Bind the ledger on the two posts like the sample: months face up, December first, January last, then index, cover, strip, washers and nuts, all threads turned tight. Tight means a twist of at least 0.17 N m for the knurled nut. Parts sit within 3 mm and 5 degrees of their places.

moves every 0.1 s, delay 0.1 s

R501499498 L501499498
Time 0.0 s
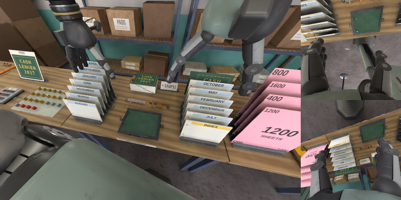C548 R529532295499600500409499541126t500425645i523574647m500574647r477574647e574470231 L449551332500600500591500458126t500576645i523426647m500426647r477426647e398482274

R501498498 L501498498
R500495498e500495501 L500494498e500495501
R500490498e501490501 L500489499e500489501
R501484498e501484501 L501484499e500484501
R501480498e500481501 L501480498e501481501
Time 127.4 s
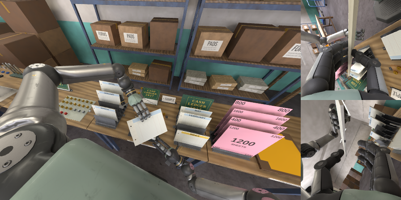C548 R511657303423459549489584553035t500473645i523526646m500526646r477526647e597623237 L491625328549558435477581554000t500509643i523490646m500491646r477491646e397557329

hold
hold
R497491501499501500500
R493481505
R489472512499501500500
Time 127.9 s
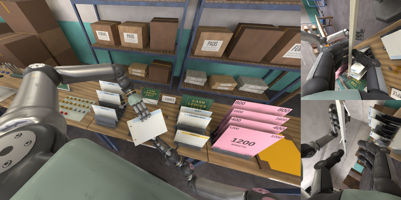C548 R510656303423459550489585552035t500473645i523526646m500526646r477526647e598623238 L491625328549558435477581554000t500509644i523491645m500492646r477492645e397557329

R487467517498500500500
R490469516
R494476511
R498485505
R500492501
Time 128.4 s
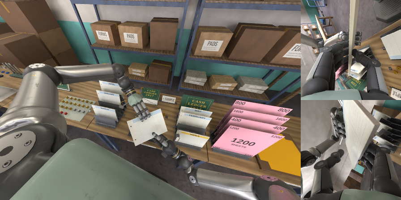C548 R504641311424460551489586551035t500473645i523526646m500526646r477526647e603614246 L491626328549558435477581554000t500510644i523492645m500492646r477492645e397557329

hold
hold
hold
Rt500514500i500499500m500499500r500499500
Rt500523493
Rt500524490
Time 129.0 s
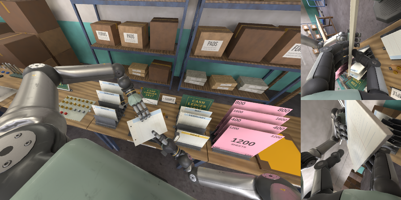C548 R504639312424460551489586551034t500474645i523526646m500526646r477526647e604613247 L491625328549558435477581554000t500510644i523492645m500492645r477492645e397557329

Rt500524488m500499500
Rt500520489
Rt500517491
Rt500513493
Rt500511494
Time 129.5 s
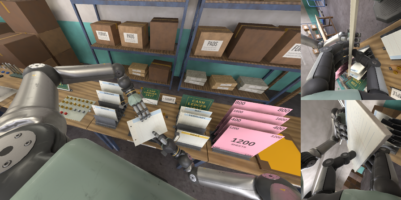C548 R504639312424460551489586551001t500506632i523525646m500525646r477525647e604613247 L491625328549558435477581554000t500510644i523492645m500492645r477492645e397557329

Rt500513494i500499500r500498499
Rt500512496i500497500m500496500r500495499
R501499498t500513493i500494500m500493499r500492498
Rt500514487i500490499m500488498r500487497
Rt500509492i500487497m500485496r500485496 L501499498t500488495i500509496m500512494r500509496
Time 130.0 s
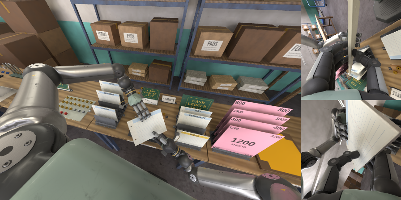C548 R504639312424460551489586551000t500512633i523529648m500529648r477530647e604613247 L491626328549558435477581555000t500510644i523491646m500492645r477492645e397557329

R500500498 L501500497t500496498i500503499m500504498r500503499
R501501497 L502501496t500501500i500499500m500499500r500499500
R502502496 L502503495
R502504494 L502503495i500499500m500499500r500499500
R502505493 L501500497t500501500m500499500r500499500
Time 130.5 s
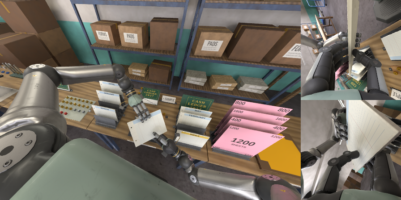C548 R505640311424460551489586551000t500512633i523528648m500528647r477529647e604614246 L491627327549558435477581554004t500512644i523489646m500490646r477491646e397558329

R503506493 L500495501t500503500i500497500m500497500r500497500
R502508495498502500500 L501489508502500500500t500507500i500494500m500493500r500493500e504490504
R500510499496505500500 L506486512504501501500t500508499i500494500e509489509
R496511506492508499500 L519487513508504502500t500508500m500495501r500494501
R492511512489510499500 L531490512511506502500t500504500i500497500m500497501
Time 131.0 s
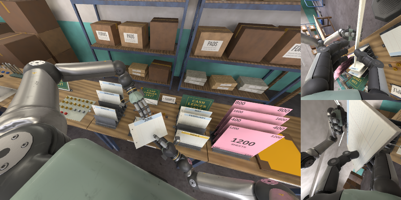C548 R505645310426463557492588547000t500511633i523528647m500528647r477528647e603616244 L493623331548561437477578558016t500518644i523484646m500484646r477485646e398555331

R490512515488512499500 L541492512514508503500t500501501
R490512517487513499500 L546495511516509503500
R489512518486513499500 L549495511517509503500m500499500r500499500
R489512517486513499500 L549495510517508503500t500499500
R488512517486513499500 L549495510518508503500
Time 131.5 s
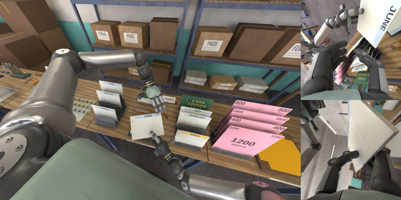C548 R500653320441481579502597525000t500511633i523528648m500528647r477528647e597621242 L516620338536579450485558580021t500521645i523482646m500482647r477482646e420549341

R488511518487513499500 L548496510517508503500e556479508
R488511518487513499500 L547497510517508503500
R488512519486514499500 L548498511517509503500
R489512519486514499500 L547503510517509503500
R489511518487512499500 L544506509516508503500
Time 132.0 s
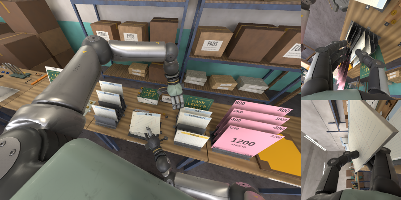C548 R494660331463503593507600499000t500512633i523528648m500528647r477528647e585627242 L542620345524593471497530595021t500520645i523482646m500482647r477482646e450539344

R491512514489510499500 L534509506513506502500
R494513510492508500500 L523508504509504501500
R495514505496504500500 L511504502505502500500
R497512501 L503500500
R499507499
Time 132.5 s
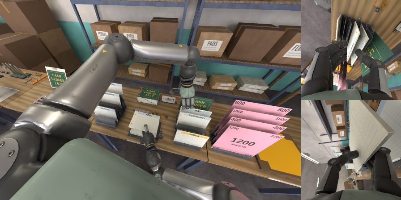C548 R490668338477518596506598483000t500510633i523528647m500528647r477528647e572631242 L555624349520597486505513599021t500520645i523482646m500482647r477482646e470536341

R499502499500500500500
R500499499
hold
hold
hold
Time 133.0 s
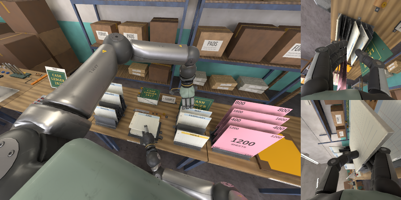C548 R490669338477518596506598483000t500511633i523528647m500528647r477528647e571631242 L555624349520597486505513599021t500520645i523482646m500482647r477482646e470536341

hold
R499499499 L498499499
hold
hold
L500499498
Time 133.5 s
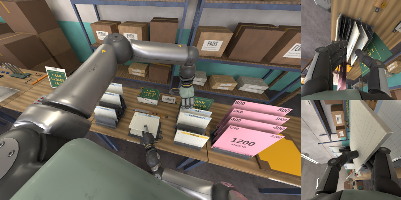C548 R490669338477518596506598483000t500510633i523528647m500528647r477528647e571631242 L555624349520597486505513599021t500520645i523482646m500482647r477482646e470536341

hold
R500500499 L504501499501501500500
R500502498501501500500 L511503501504502501500
R500504498 L521507504508504502500
R501504498 L533511507512506502500
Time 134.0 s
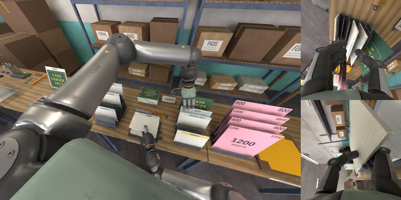C548 R490670338478518596506598483000t500511633i523528647m500528647r477528647e571632242 L558625349519598489507509599021t500520645i523482646m500482647r477482646e473536340

R501503498 L541514507514507502500
L542515508514507503500
R500500498 L536514507513506502500
L524512505510505501500
L513509502506503501500
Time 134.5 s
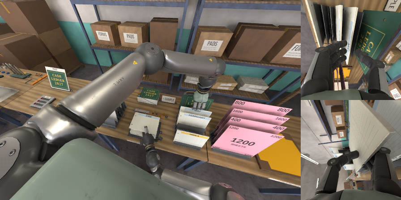C548 R490672337478517596506598483000t500511633i523528647m500528647r477528647e569632242 L577633355514598510519487597021t500520645i523482646m500482647r477482646e496539329

L505505501503501500500
L501502500
L499501500
hold
hold
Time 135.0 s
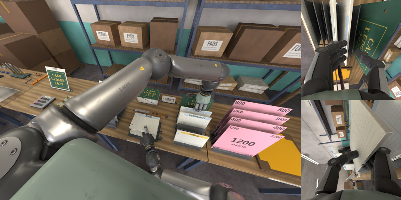C548 R490672337478518596506598483000t500510633i523528647m500528647r477528647e569632241 L581635356514598513521484596021t500520645i523482646m500482647r477482646e502542325

hold
R499500499501500500500 L499505497
R499501500 L498511497
R499501500501500500500 L497517496
R499502500 L497520496
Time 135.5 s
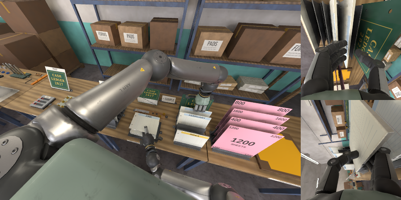C548 R490672338478517596506599484000t500511633i523528647m500528647r477528647e569632241 L580639355514598514521484596021t500520645i523482646m500482647r477482646e502543325

R499504499501500500500 L498520496
R499504499 L498517496
R499503499 L499510497
R500502499 L499504498
R500501499 L499502498i500498501
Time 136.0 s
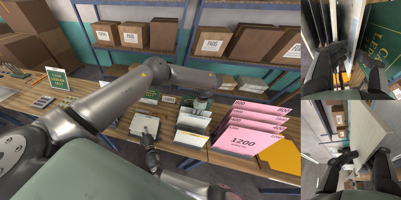C548 R490675338478516596506599485000t500510633i523528647m500528647r477528647e567633241 L580647354514598513521484596021t500520645i523484645m500482647r477482646e502549325

Li500496502
hold
Li500495502
R500500499 Lt500498500i500498502m500502500r500501500
R500503499 Lt500495500i500502501m500505500r500505500
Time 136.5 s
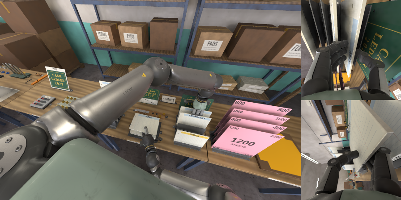C548 R490675338478516596506599485000t500511633i523528647m500528647r477528647e567633241 L580647354514598513521484597020t500520645i523485646m500482647r477482646e503549325

R499508499 Lt500495500i500503501
R499512500 Lt500495500i500503501m500505500r500505500
R499514499 Lt500495500i500503501m500505500r500505500
R499509499 Lt500495500i500498501m500505500r500505500
Lt500495500m500505500r500505500
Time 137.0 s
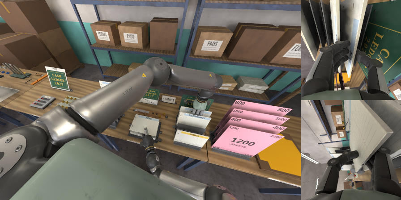C548 R490681338478516596506599485000t500510633i523528647m500528647r477528647e564633240 L580648354514598513521484597008t500514645i523490646m500489647r477488647e503549325

Rt500500498i500496499m500496499r500496500 Lt500499500m500505500r500505500
Rt500497499i500494498m500493498r500493499 Lt500495498i500502499m500503499r500502499
Rt500495500i500492497m500491497r500490498 Lt500486493i500508497m500507496r500507496
Rt500495500i500491497m500489497r500488497 Lt500476487i500512495m500512494r500511494
Rt500499498i500491497m500489497r500489497 Lt500474485i500512495m500513493r500512494
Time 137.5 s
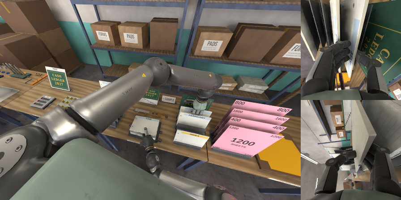C548 R490681338478517596506599484002t500505634i523524646m500524646r477524647e564633240 L580648354514598513521484596003t500512645i523492646m500491646r477491646e502549325

Rt500505495m500491498 Lm500513494
Lt500476486r500512495
hold
Ri500504502m500504502r500505501
R499499500i500507502m500508502r500509501
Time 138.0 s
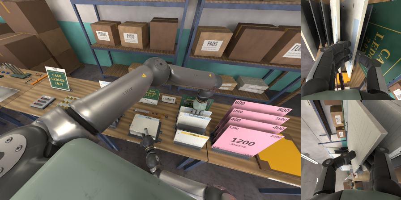C548 R490681338478517596506599484000t500504633i523522646m500521646r477520646e564633240 L580648354514598513521484597002t500511644i523492645m500492646r477491646e502549325

Ri500509502m500511502r500512501
Rt500504496r500509500
Rt500503496i500502500m500502500r500501500
Rt500503496i500496499m500496499r500494500
Ri500494498r500492500
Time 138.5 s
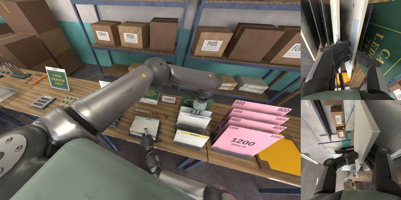C548 R490681338478516596506599485004t500509627i523530648m500531648r477531647e564633240 L580648354514598513521484597002t500511644i523492645m500492646r477491646e502549325

R500502499t500499503i500498500m500499500r500498500 L500495500
Rt500498505i500502501m500502501r500503500 L500490500500500500500
Rt500499502m500503501 L499481498499500500500
R499502499i500503499m500504500r500504499 L497472496e498480500
R499502496t500499500i500503500 L493464495501500500500
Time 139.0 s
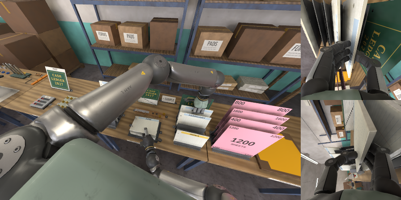C548 R490681338478517596506599484006t500507630i523530649m500530648r477530647e564633240 L580642353514598512521486597001t500511644i523492645m500492646r477491646e502547325

R499502492t500494503i500505499m500505499r500506499 L489459494502500499500
R498503482i500506499m500506499r500507500 L481457495503500499500
R497503472t500494504i500506499m500507500r500507501e505504491 L475457498504500499500
R496503465t500497501m500507500r500508501e505504488 L473460501504500499500t500478488r500513494
R496502464t500498500i500506499m500508500r500502500 L473464502504500499500
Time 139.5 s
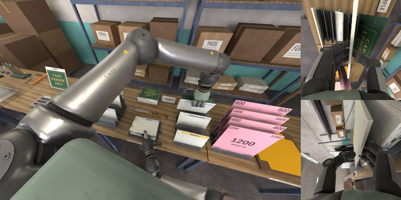C548 R489681330477516596506599485015t500501635i523531648m500534647r477536647e565634238 L571620352516597517521480596000t500509643i523491646m500491646r477491646e491531330

R497501470500500501500t500500497i500506500m500501500r500498500 L481475501503500500500t500480490i500514494m500515493r500514494
R497499478i500501500m500497501r500495500 L489486501
R499499487t500490505i500496500m500494500r500495500 L496495500
Rt500480509i500493500m500493500r500495500
Rt500477510i500493499m500494499
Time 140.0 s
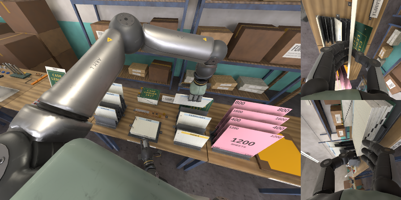C548 R488681319477516596505599484020t500497635i523536647m500535648r477534647e566636232 L564612353516597520521477595000t500509643i523491646m500491647r477491646e481523333

Rt500481507i500494499m500495499r500496499
Rt500487504i500495499m500496499
Rt500492503i500496500m500496500r500496500
R499500498i500496500m500496500r500497500
Rt500497501r500497500
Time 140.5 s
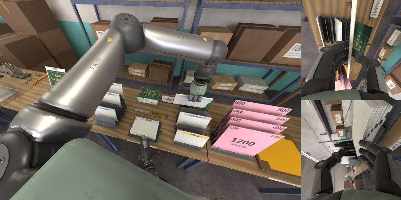C548 R488682319477516596505599485035t500475644i523528646m500528647r477529646e566636231 L564612353516597520521477595000t500509643i523491646m500491647r477491646e482523333

Rr500497500
Rr500498500
Lt500481490i500514493r500515493
hold
R500499498501499500500 L497498498499499500500
R502497497503498500500 L492498497497498499500
R506494495505495500500 L484498495493497499500
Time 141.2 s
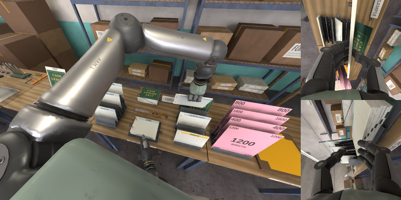C548 R488681318476515596505599486035t500473645i523526646m500526647r477526646e566636231 L564611353516597519520478596000t500509643i523491646m500491647r477491646e481523333

R509491493507492500500 L475497494489495498500
R511488493510491500500 L468496493485493498500
R511487492511490501500 L465496492484492498500
R512487491512489501500 L464497491483492498500
R513487490512489500500 L463497490483492498500e461508509
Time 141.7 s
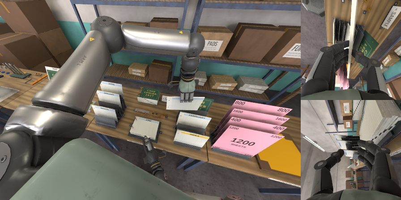C548 R493676314461500592506600502035t500473645i523526646m500526647r477526646e577633232 L549610349518598498508501600000t500509643i523491646m500491647r477491646e466526339

R513487490512489500500 L463497491483492498500
R513486491512489501500 L463496491482492498500t500482491
R513487491512489501500 L464498490482493498500
R513486492512489501500 L464501489483493499500
R513486492512489500500e514492502 L463506487483492499500
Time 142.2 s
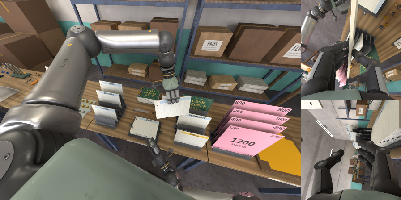C548 R500668309443481580502597525035t500473645i523526646m500526647r477526646e587629235 L529609344524592469494533594000t500509643i523491646m500491647r477491646e443532343

R513486491512489500500e512494499 L463510485483492498500
R513486491512489501500 L462515484483492498500
R512486492512489501500 L462517483483492498500
R512488492511490501500 L462518482483492498500
R511488492510490500500e507497500 L461519482482492498500
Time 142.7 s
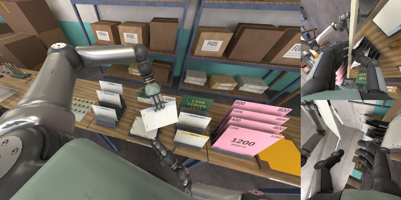C548 R507661305429465561494589545035t500473645i523526646m500526647r477526646e594625236 L509617336534578447482561577000t500509643i523491646m500491647r477491646e420544341

R508490494508492500500e506498497 L464517483483493498500
R506494496505495501500e502500498 L468515484486494498500
R503497497503498501500 L475512486489495499500
R502498498 L484508491492496499500t500483492i500515493m500516492r500515492
L492504495496498500500
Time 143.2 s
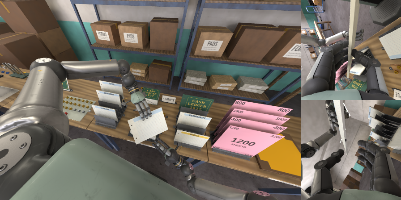C548 R510657303423459549489584553035t500473645i523526646m500526647r477526646e597624236 L492625328543561433476579556000t500509643i523491646m500491647r477491646e403554333

L498501498498500500500
L501499498
hold
hold
R499499498
